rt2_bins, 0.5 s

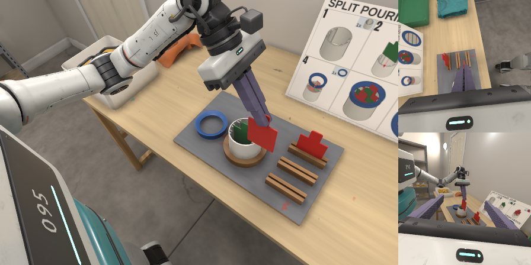R 374 -272 1163, 31 95 -7, 95 -31 1, 128. L 496 46 1024, 13 -51 -85, -97 -24 0, 2. Base. Camera 243 -159 1424, 27 53 -80, 80 -59 -12

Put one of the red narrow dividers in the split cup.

0 128 128 128 128 128 128 0 125 170 119 128 128 128 255 128 128 128
